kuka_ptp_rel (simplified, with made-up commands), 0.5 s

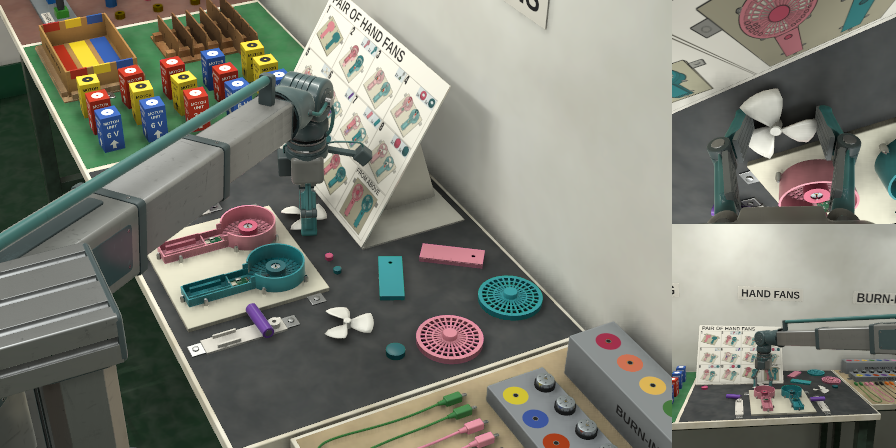R joints 50 81 189 183 0 -81 61, 584 -624 13, 0 1 -100, -94 35 0, 60. Torso joints 658. Camera -844 -40 1084, 75 -33 -58, -41 -91 -1

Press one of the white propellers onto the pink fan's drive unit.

PTP_REL {A1 -1.95, A2 2.68, A3 -18.4, A4 -18.3, A5 -0.10, A6 -2.56, A7 30.53}
GRIP(53.9)
